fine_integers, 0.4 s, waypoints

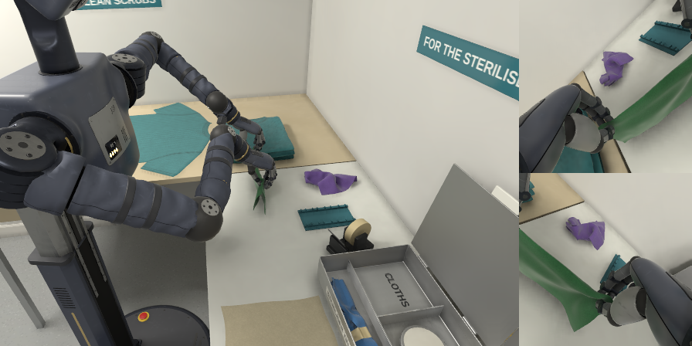R 441 233 974, 7 2 -100, 93 36 8, 0, tips 15 39 123, 21 53 125, 4 54 125, -13 49 122, -27 51 110. L 395 427 974, 8 1 -100, -99 -9 -8, 1, tips 15 -40 122, 21 -55 124, 4 -57 124, -13 -53 122, -28 -55 109. Base. Camera 496 -663 1611, -6 83 -56, 100 6 -1
44071,23314,97406,17494,25511,938,1,1548,3856,12303,2136,5321,12461,392,5394,12456,-1281,4916,12194,-2714,5119,10962,39460,42719,97381,-22780,20789,-802,104,1544,-4037,12226,2073,-5549,12429,420,-5733,12447,-1254,-5324,12192,-2777,-5515,10922,0,0,0

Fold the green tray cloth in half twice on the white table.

45487,23621,98726,17377,25365,1263,0,1551,4201,12184,2084,5066,12365,415,5275,12372,-1281,4910,12195,-2714,5114,10962,40939,43092,98733,-22654,20669,-1046,0,1538,-4218,12163,2023,-5410,12354,423,-5700,12439,-1255,-5318,12194,-2771,-5511,10923,9,-1,0
